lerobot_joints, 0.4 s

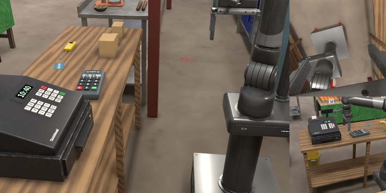R joints 28 -7 -3 91 0 96 -31, 375 -202 1278, 0 0 -100, 0 -100 0, 110. Camera 1358 -370 1620, -86 -9 -50, -10 99 0
{"j1.pos": 28.2, "j2.pos": -7.0, "j3.pos": -3.2, "j4.pos": 91.2, "j5.pos": -0.5, "j6.pos": 95.7, "j7.pos": -31.4, "grip.pos": 100}

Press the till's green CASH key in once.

{"j1.pos": 32.1, "j2.pos": -1.6, "j3.pos": -9.1, "j4.pos": 89.0, "j5.pos": -2.6, "j6.pos": 90.6, "j7.pos": -41.3, "grip.pos": 49}
